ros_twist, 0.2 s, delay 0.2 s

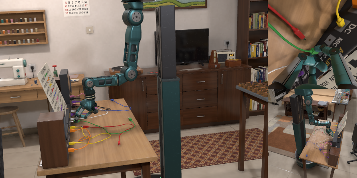R 450 96 38, 59 8 -80, 80 11 60, 23, tips 0 30 106, 13 7 150, -12 7 149. Base. Camera 184 1848 628, -4 -97 -23, -100 6 -5

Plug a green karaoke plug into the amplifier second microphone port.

twist: {linear: {x: 0.045, y: 0.004, z: 0.001}, angular: {x: 0.00, y: 0.00, z: 0.00}}
gripper: {position: 0.007}
thumb: {thumb_x: 0.000, thumb_y: 0.000, thumb_z: 0.000}
index: {index_x: 0.000, index_y: 0.000, index_z: 0.000}
middle: {middle_x: 0.000, middle_y: 0.000, middle_z: 0.000}
cmd_vel: {linear: {x: -0.001, y: -0.001}, angular: {z: 0.01}}
